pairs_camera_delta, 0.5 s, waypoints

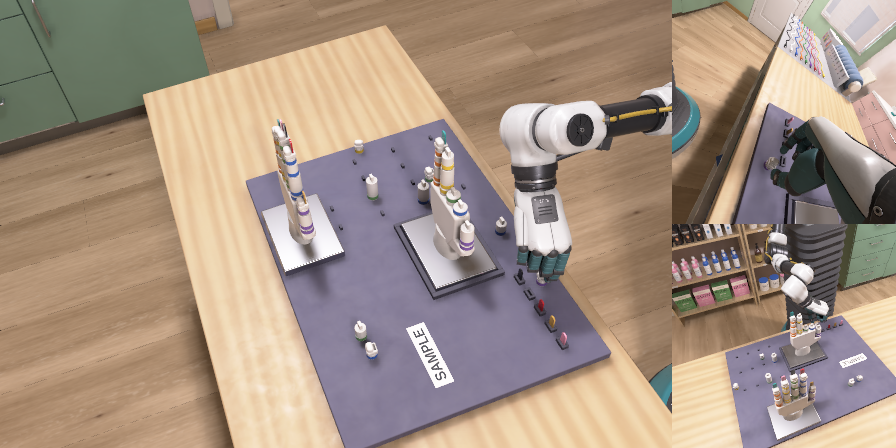R 327 64 1060, 9 64 76, 11 75 -65, 14, tips 15 27 125, 15 67 126, 6 43 74, -10 40 66, -21 39 59. Base. Camera 1783, -9 -64 -76

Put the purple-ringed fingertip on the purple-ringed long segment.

position x=+3 y=+16 z=+18 rotation rx=-0.1 ry=-0.4 rz=-0.6 grip=-1 thumb thumb_x=+0 thumb_y=+0 thumb_z=+0 index index_x=+0 index_y=+0 index_z=+0 middle middle_x=+0 middle_y=+1 middle_z=-1 ring ring_x=+0 ring_y=+0 ring_z=+0 little little_x=+0 little_y=+0 little_z=+0 | base forward=+0 left=+0 turn_left=+0.0
